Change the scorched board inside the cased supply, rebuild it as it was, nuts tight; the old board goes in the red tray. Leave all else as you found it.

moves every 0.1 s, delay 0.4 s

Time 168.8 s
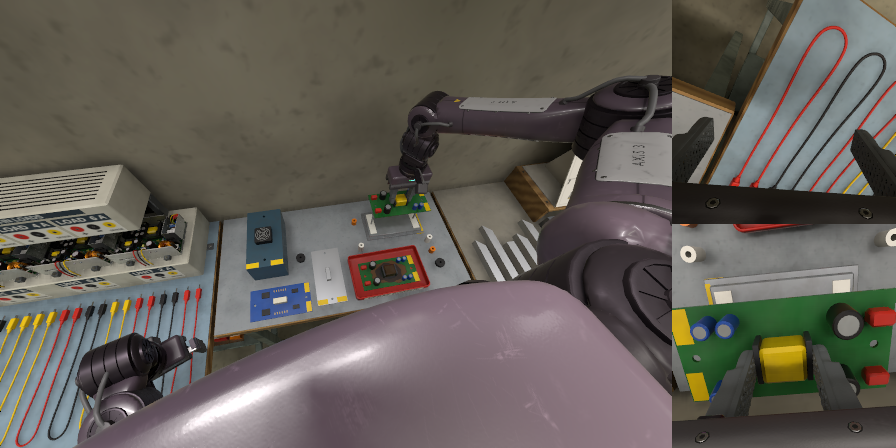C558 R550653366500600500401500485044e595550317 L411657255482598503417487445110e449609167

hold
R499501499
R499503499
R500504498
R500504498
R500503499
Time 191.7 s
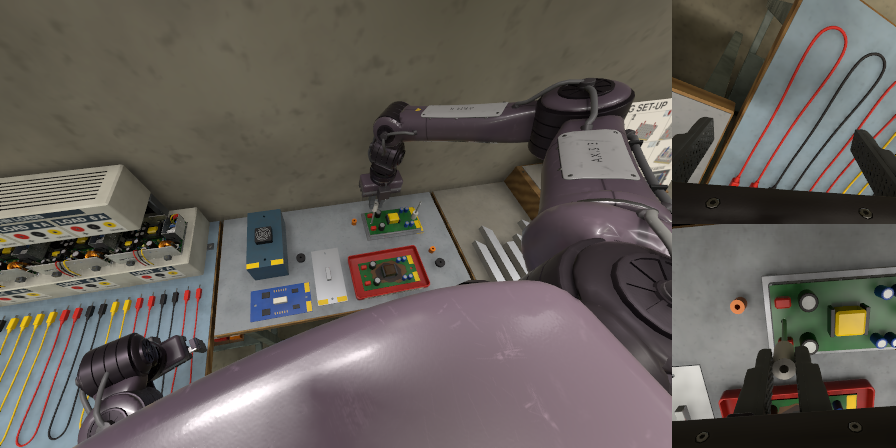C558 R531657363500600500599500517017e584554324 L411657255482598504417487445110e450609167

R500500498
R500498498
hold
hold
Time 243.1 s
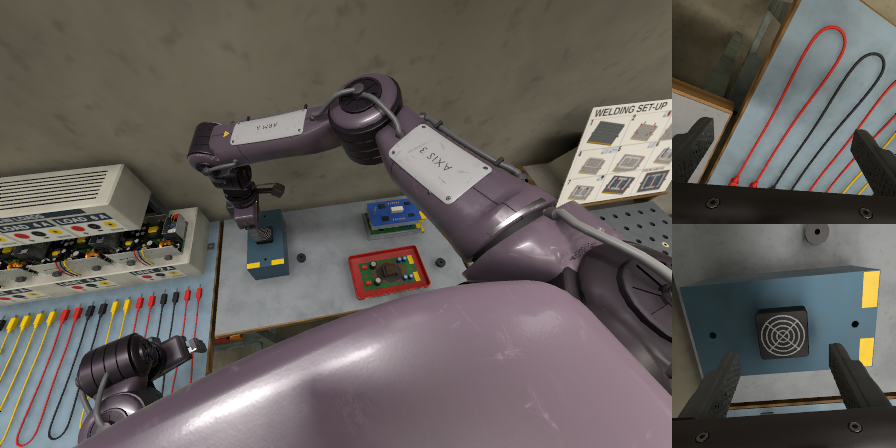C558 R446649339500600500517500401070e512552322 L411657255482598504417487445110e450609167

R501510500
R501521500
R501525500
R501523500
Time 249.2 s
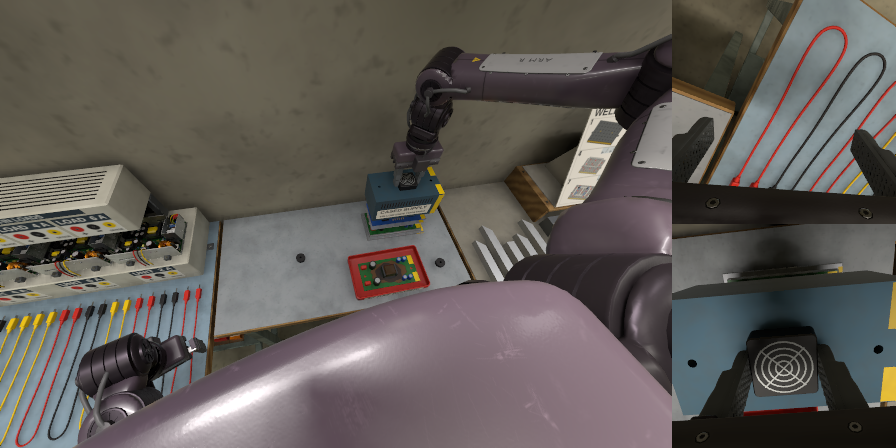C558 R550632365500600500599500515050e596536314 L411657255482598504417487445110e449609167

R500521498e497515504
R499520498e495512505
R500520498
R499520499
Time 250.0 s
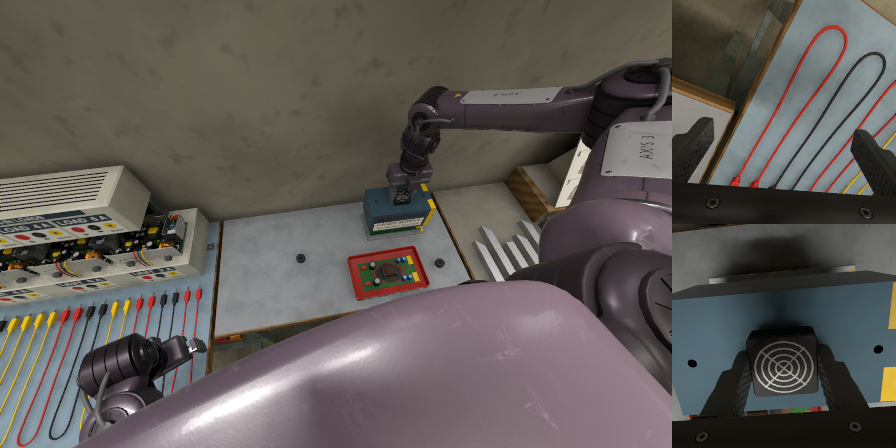C558 R550651365500600500599500515050e594546317 L410657255482598504417487445110e449609167

hold
hold
hold
R500499499
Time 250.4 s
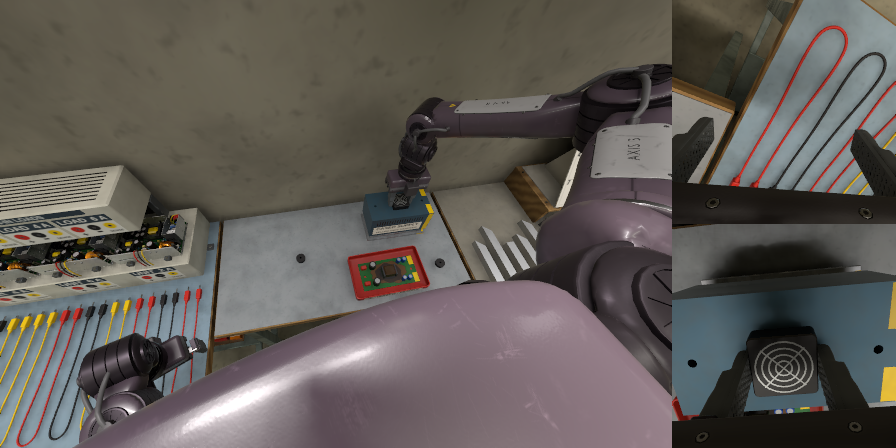C558 R550656365500600500599500515050e593548318 L411657255482598504417487445110e449609167

R500500499
R500502498
R499502498
R499502498
R499502499
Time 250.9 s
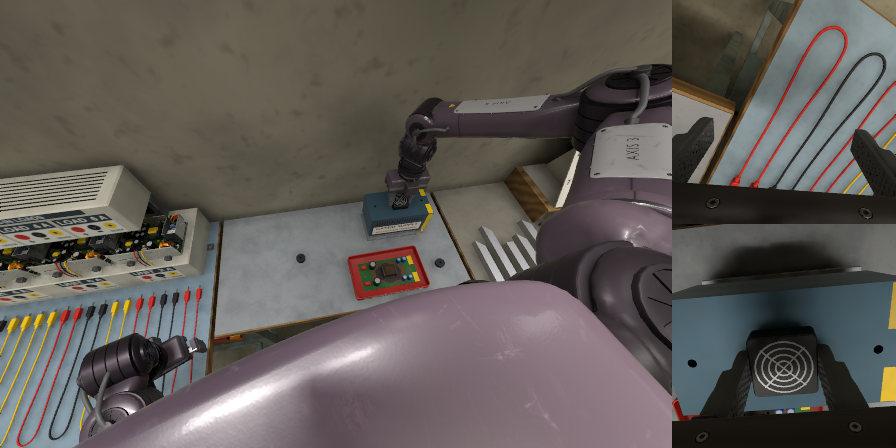C558 R550656365500600500599500515050e593548318 L411657255482598503417487445110e449609167

R500503499e500506502
R500503498e500506501
R500502498e499504501
R499502499e498504501
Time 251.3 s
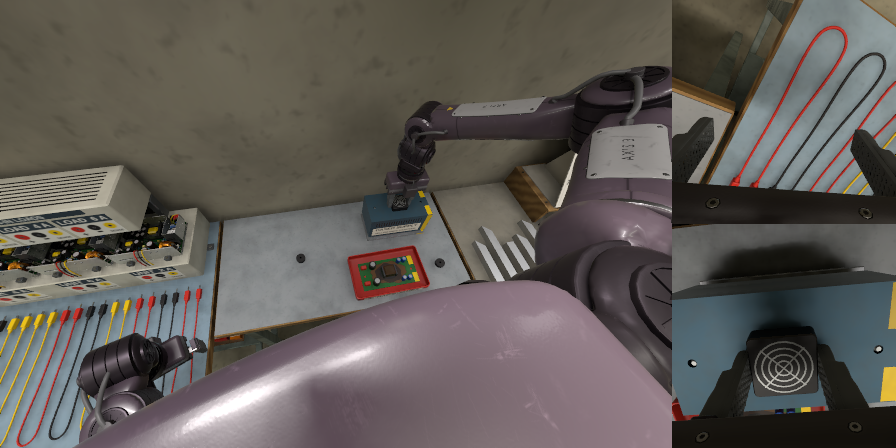C558 R550658365500600500599500515050e592548319 L411657255482598504417487445110e449609167

R500502499e498503501
R500502499e497501502
hold
R499499498
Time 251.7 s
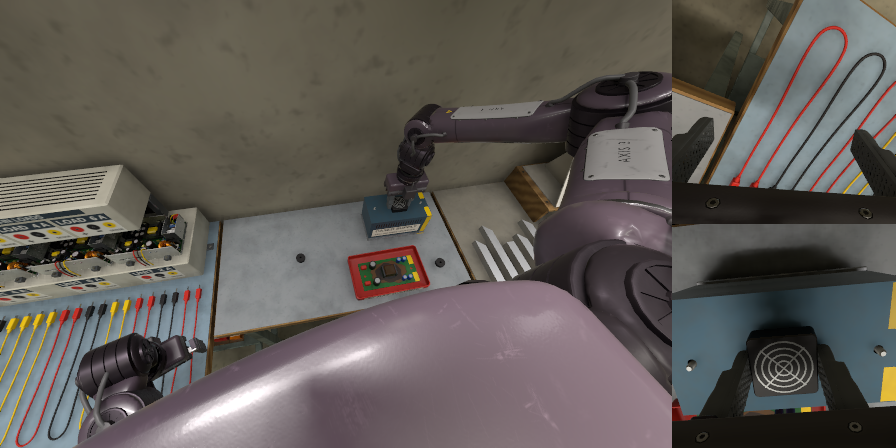C558 R550660365500600500599500515050e592550319 L411657255482598503417487445110e449609167

hold
hold
R499499499500500500514
hold
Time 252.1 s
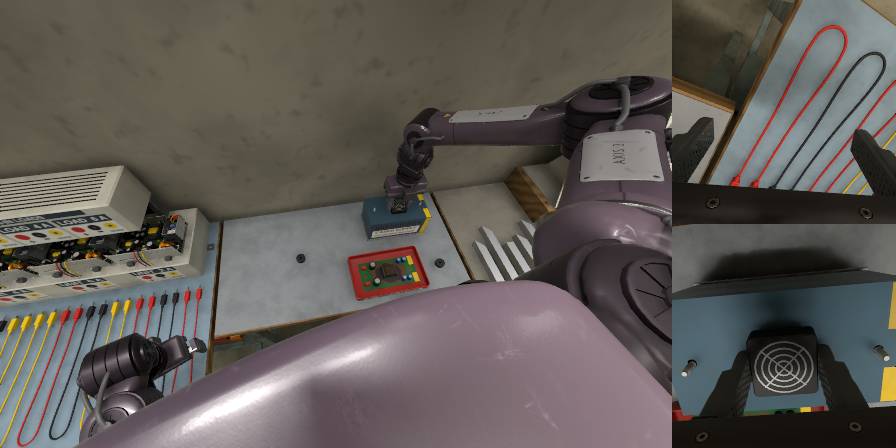C558 R550662365500600500599500515050e592551319 L411658255482598504417487445110e449609167

hold
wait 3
R500498498
R500489498
R501479498
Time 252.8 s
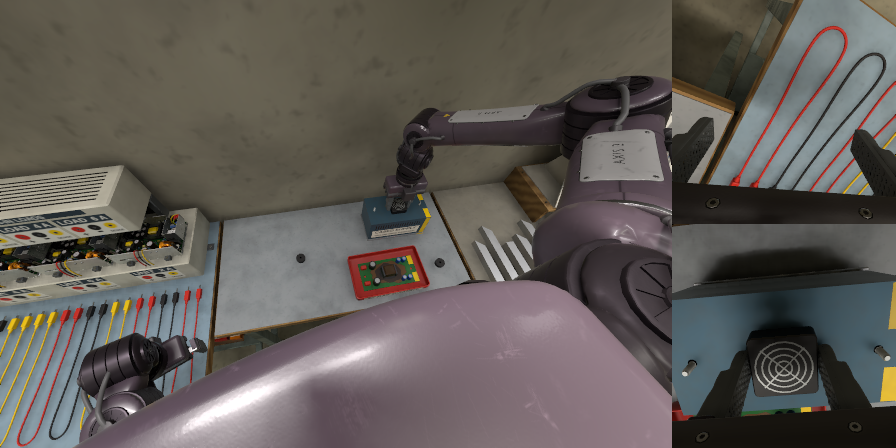C558 R550662366500600500599500515060e592551319 L411658255482598504417487445110e449609167

R503467495
R507461490
R516469480
R524485471500499500500
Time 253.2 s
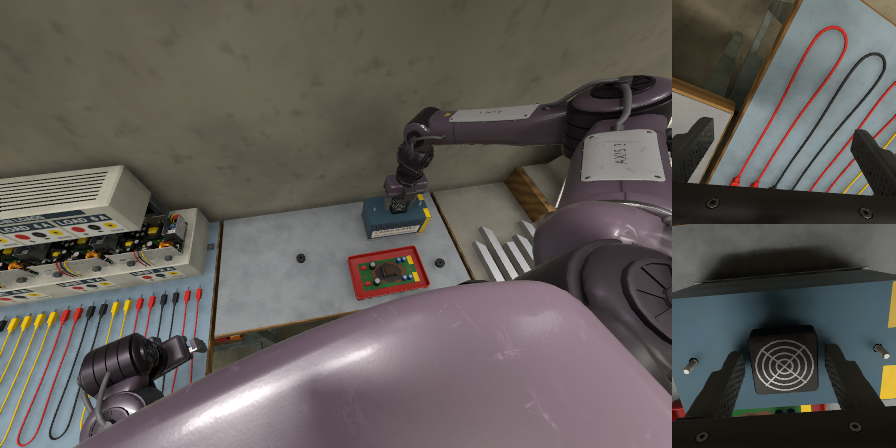C558 R550660365500600500599500515064e592551319 L411658255482598504417487445110e449609167

R528502466
R529514466
R529520466
R528520466
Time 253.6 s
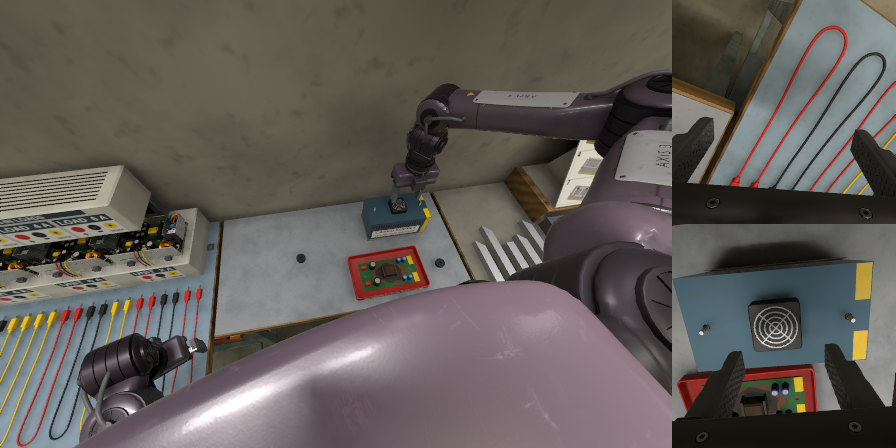C558 R554646361500600500599500515064e601547312 L411658255482598504417487445110e450609167

R527520467
R528520467
R527521467
R524523470500499500500
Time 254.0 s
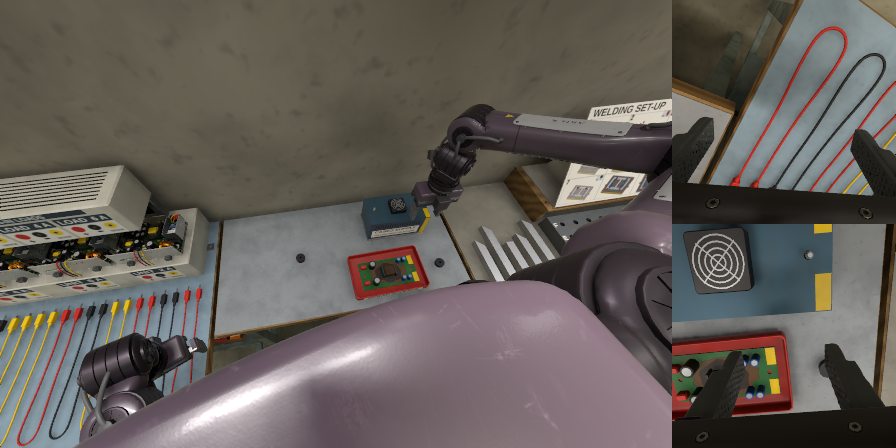C558 R566651347500600500599500516064e612550299 L410657255482598504417487445110e449609168

R518526478
R511527487
R505521494
R501514497
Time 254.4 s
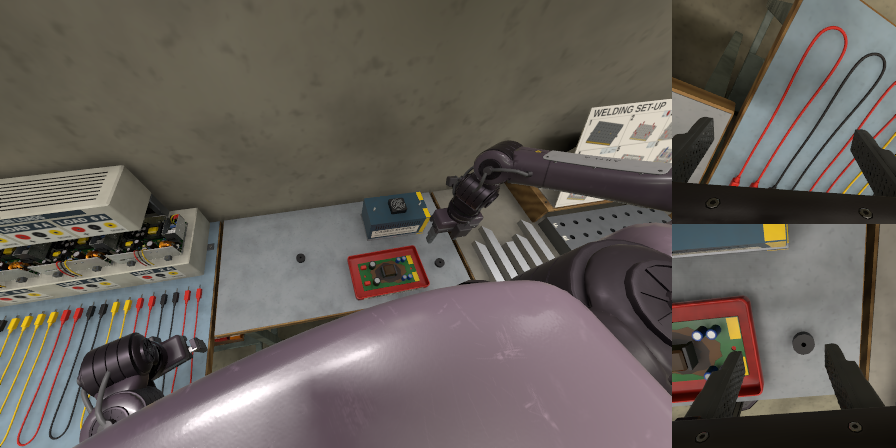C558 R578660333500600500599500516064e620552285 L410658255482598504417487445110e449609168

R500507498
hold
hold
hold
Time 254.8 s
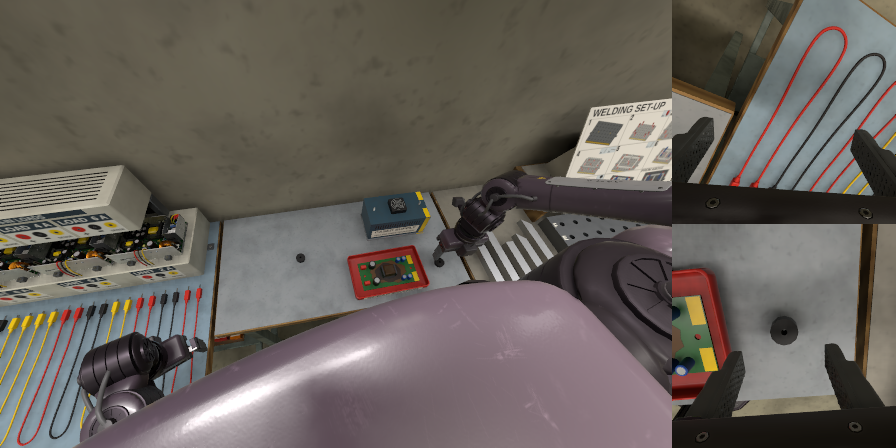C558 R584671327500600500599500517064e620552284 L410658255482598504417487445110e449609168

R499510500500500500482
R498521501
R499525500e491507519
R499523500e491508515
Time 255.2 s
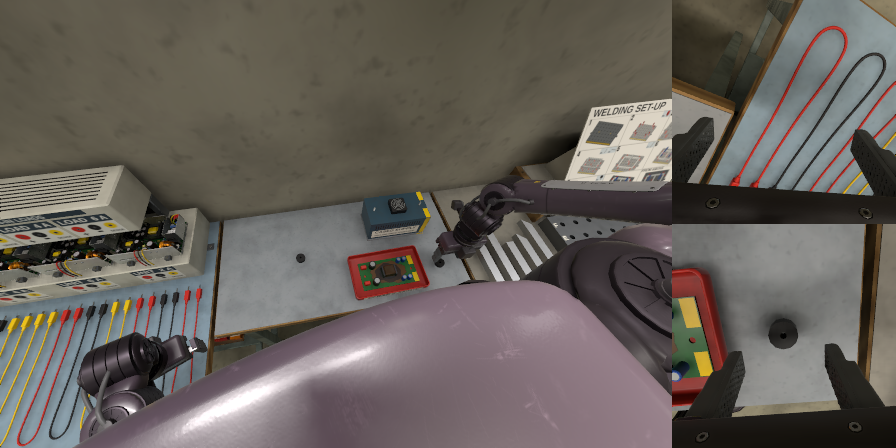C558 R584673326500600500599500517064e619553285 L410658255482598504417487445110e449609168

R500518499e492507511
R499511498
R499505498
R500501500
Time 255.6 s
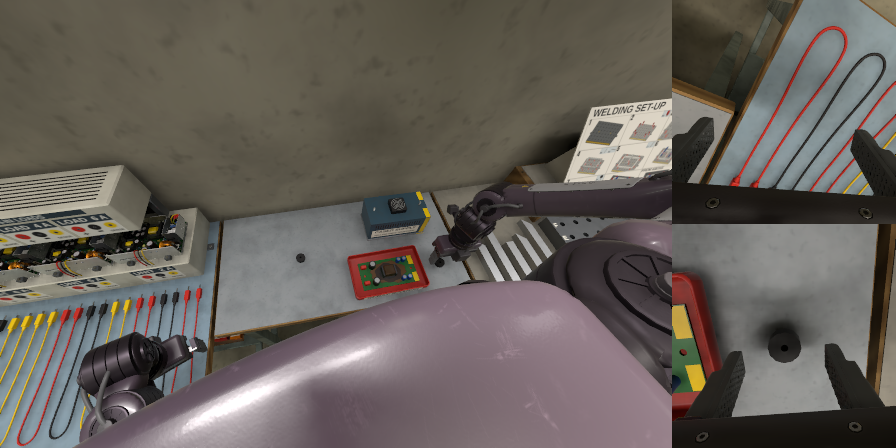C558 R584680327500600500599500517064e617554291 L410657255482598503417487445110e449609168

hold
hold
hold
hold
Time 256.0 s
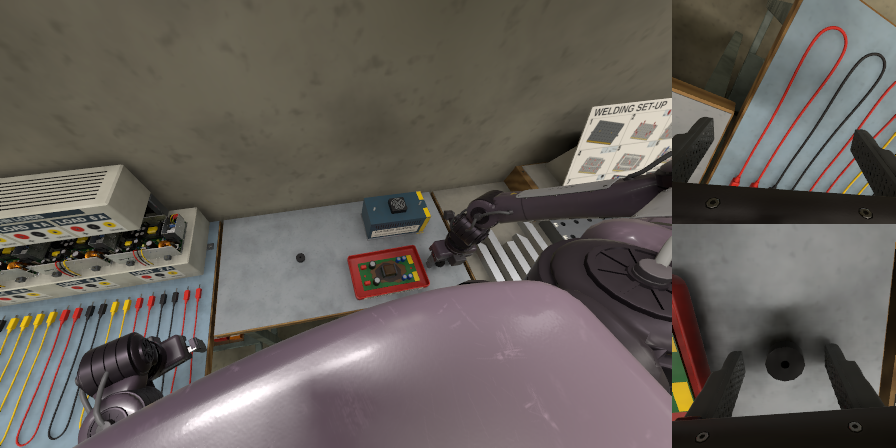C558 R584686327500600500599500517063e614556295 L410657255482598504417487445110e449609168

R499499498500500500474
hold
hold
hold
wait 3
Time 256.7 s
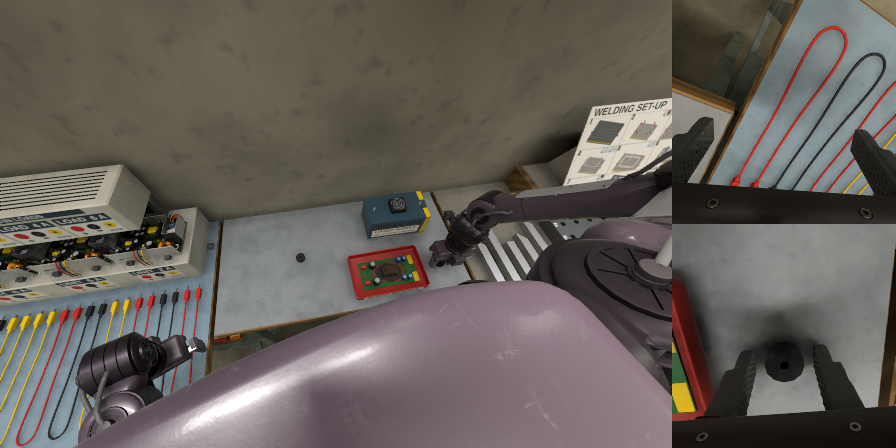C558 R584686327500600500599500517046e614556295 L410657255482598504417487445110e449609168

hold
R500496499
R500490499500500500490
R499479501501494500500
R498466503500483499500
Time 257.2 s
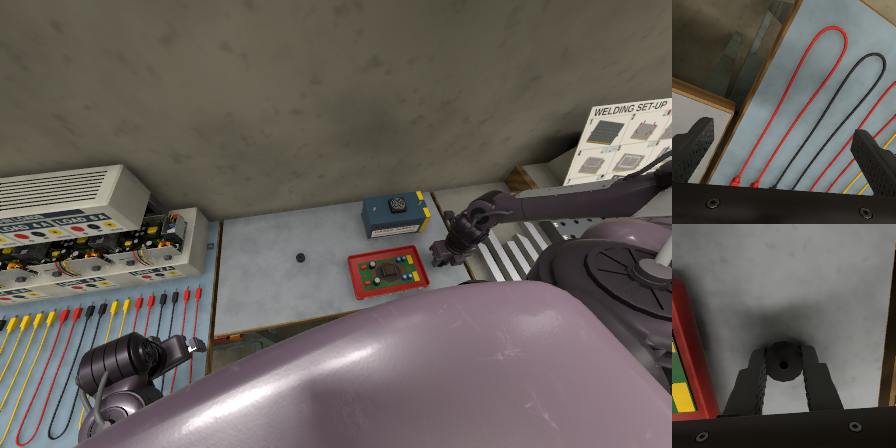C558 R584686327500600500599500517027e614556295 L410657255482598504417487445110e449609168

R496458509500474499500
R492458517500471500500
R489461525500470500500
R488466532500470500500
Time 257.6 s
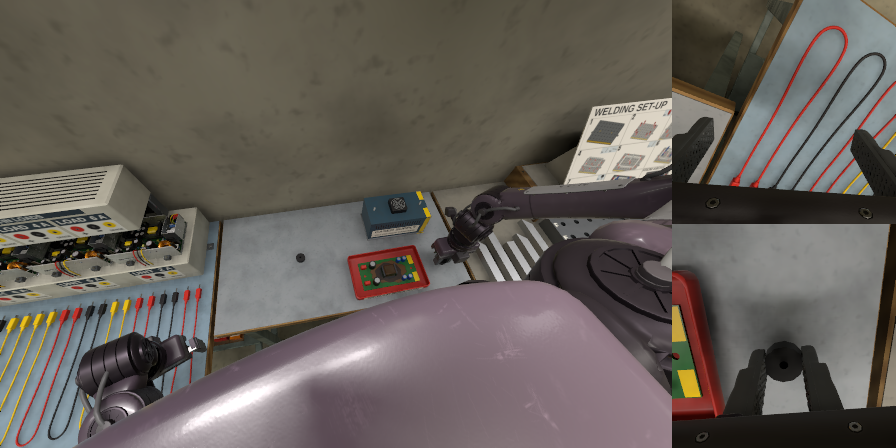C558 R584680327500600500597500524027e616554292 L410657255482598503417487445110e449609168

R486471536499470500500
R485473537500470499500
R485472537500470499500
R485472536500470500500
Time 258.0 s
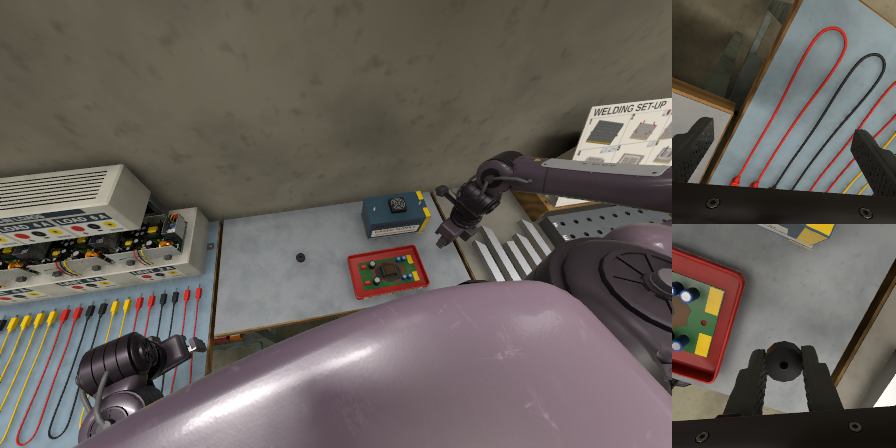C558 R580662337500600501577500563027e619552287 L410657255482598504417487445110e449609168

R485479537500470500500
R486490537500471500500e477497531
R488503530500474500500
R493516517501479500500
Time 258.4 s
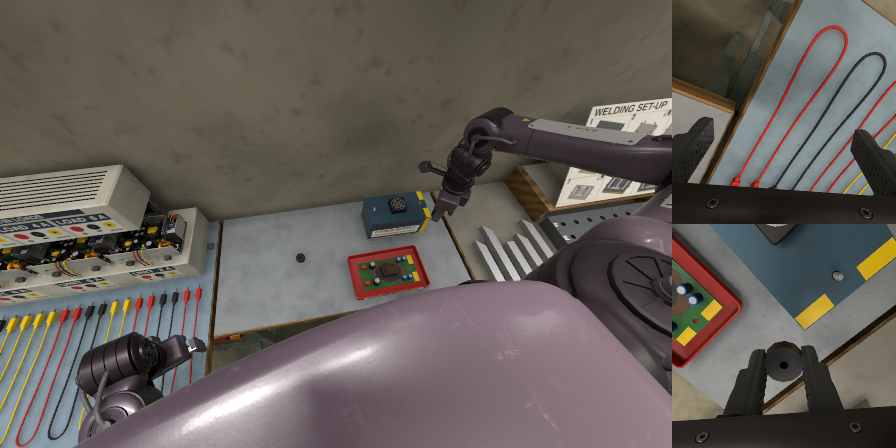C558 R574651353500600500541500591027e614552296 L410657255482598503417487445110e449609168

R497521505501485500500
R499516500501491500500
R500509499501495500500
hold
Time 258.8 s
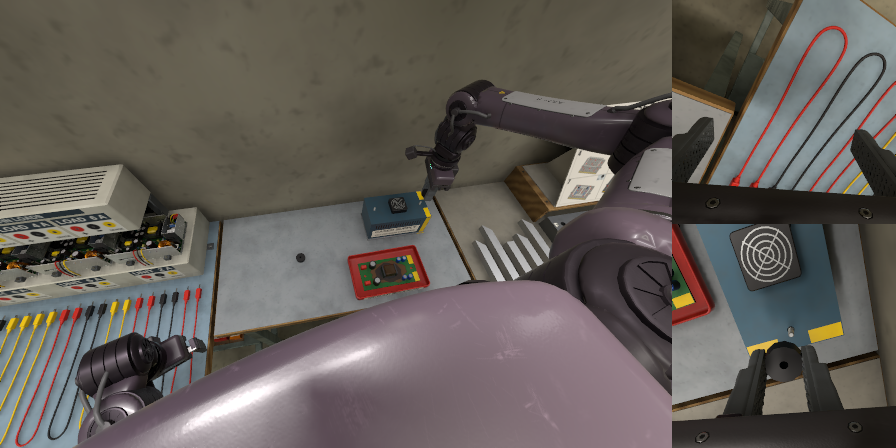C558 R569649367500600499501501600027e605551308 L411657255482598503417487445110e449609167

hold
hold
R499500499
R500502498
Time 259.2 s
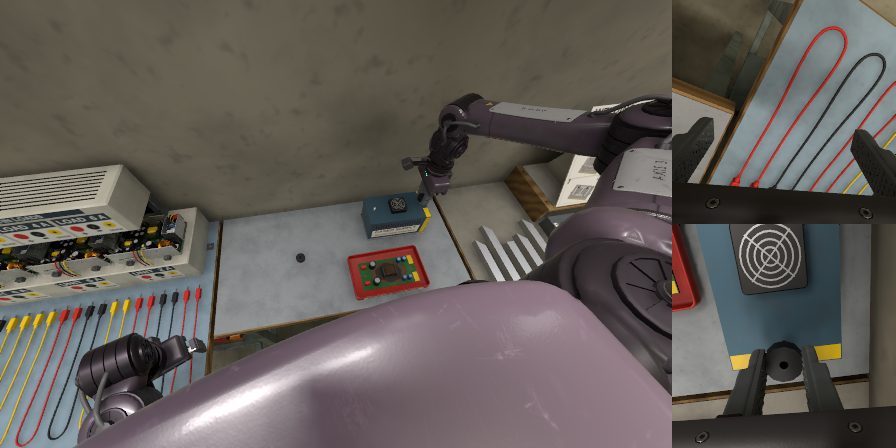C558 R569655368500600500488500599027e602553311 L410657255482598504417487445110e449609167

R500503498
R500503499
R500503499
R500503499
R499503499
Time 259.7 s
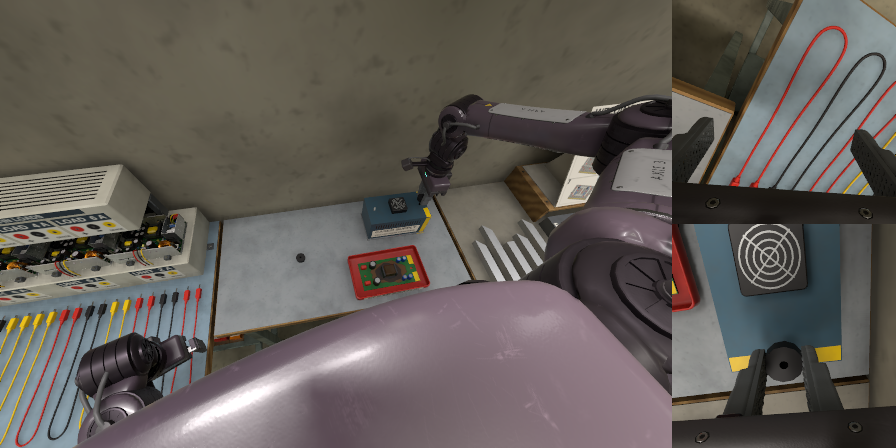C558 R569656368500600500488500599027e602553311 L411657255482598504417487445110e449609167

R499503498
R500503498
R500503499
R499502499
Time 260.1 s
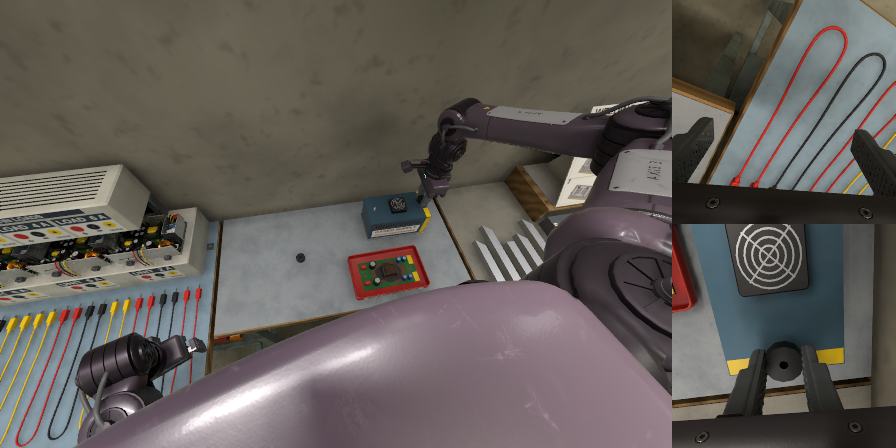C558 R569658369500600500489500599027e601554311 L410657255482598504417487445110e449609167

hold
R499500499
hold
hold
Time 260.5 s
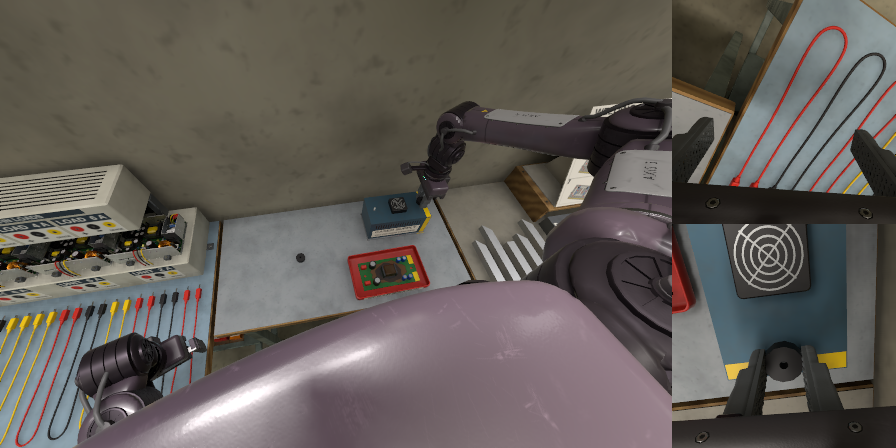C558 R569660369500600500489500599027e601555312 L410657255482598504417487445110e449609167

R499500499500523500500
R499500499500546500500
R499500499500554500500
R499500499500555500500
R499500499500556500500
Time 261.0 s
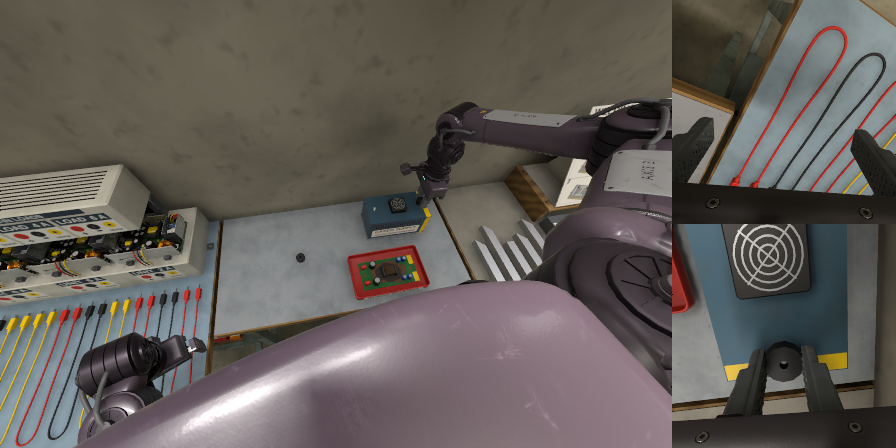C558 R569660369500600500489500599027e601555312 L410657255482598504417487445110e449609168

R499499499500556500500e499501501
R500499500500556500500
R500499500500556500500
R500499500500555500500
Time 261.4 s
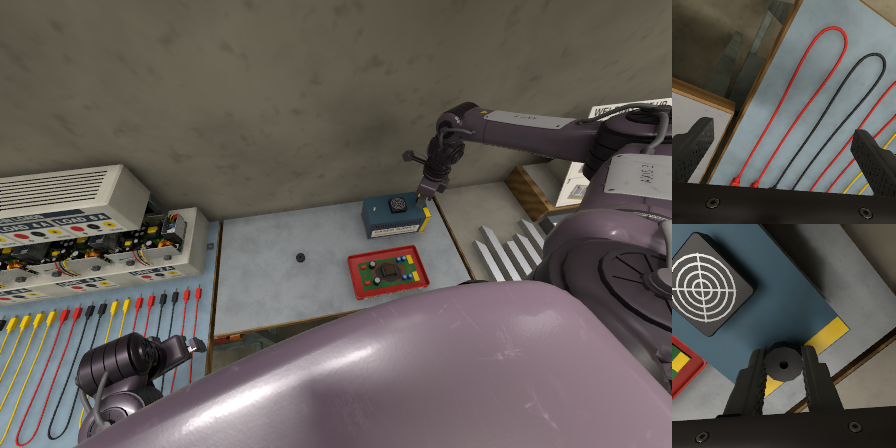C558 R569660369500600500559500581027e601557312 L410657255482598504417487445110e449609168

R500499500500555500500
R500499500500556500500
R500499500500556500500
R501499500500555500500
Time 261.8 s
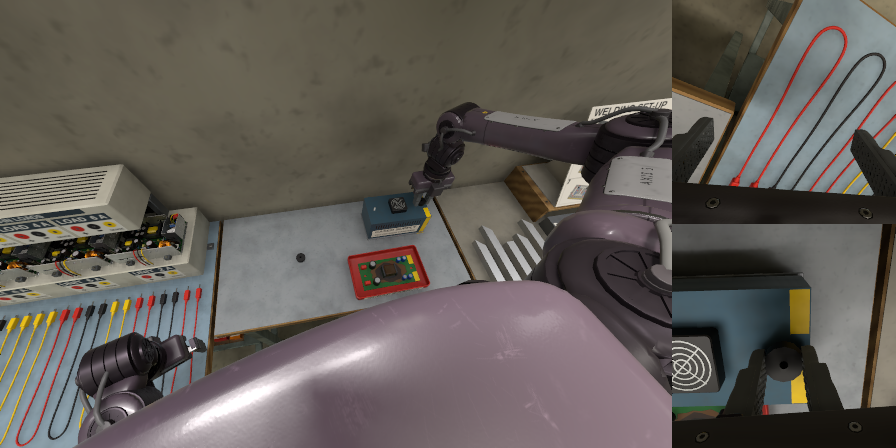C558 R569660368500600500599500510027e602558311 L411657255482598504417487445110e449609168

R501499500500555500500e499501501
R501499500500555500500
R501499499500555500500
R501499499500555500500
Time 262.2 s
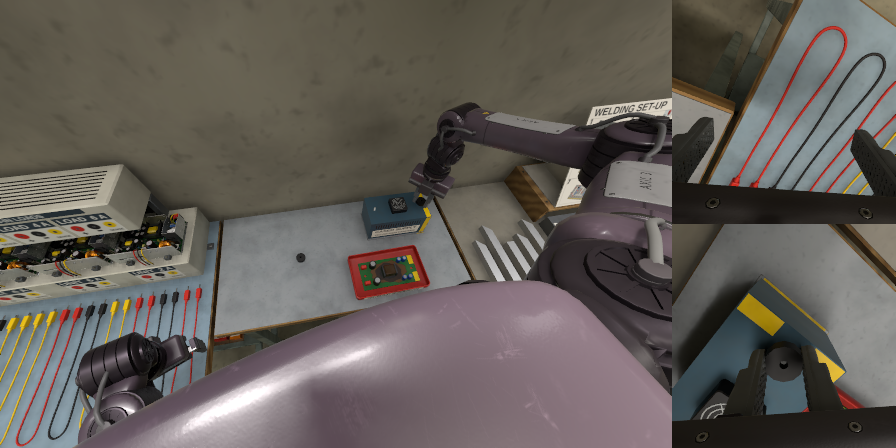C558 R569660368500600500575500433027e602560310 L411657255482598504417487445110e449609168

R501499499500555500500
R501499499500555500500
R501499498500555500500
R501499498500555500500e499501501
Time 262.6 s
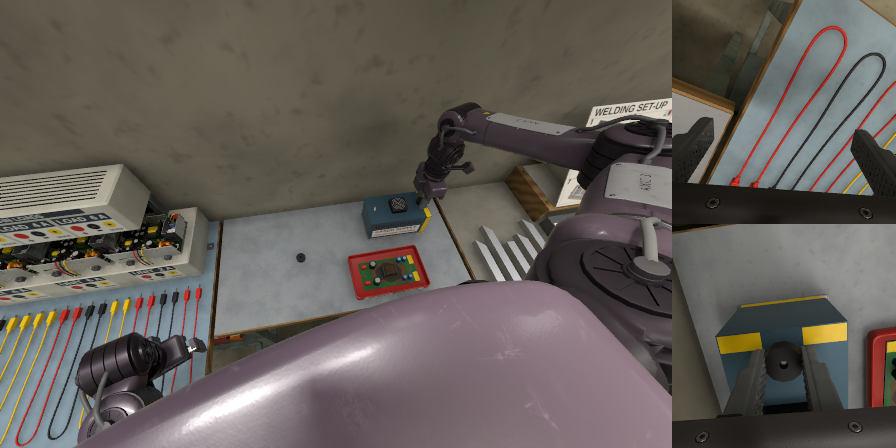C558 R569660369500600500501500400027e602560310 L411657255482598504417487445110e449609168

R501499498500555500500
R501499498500555500500
R501499498500554500500
R500499498500554500500
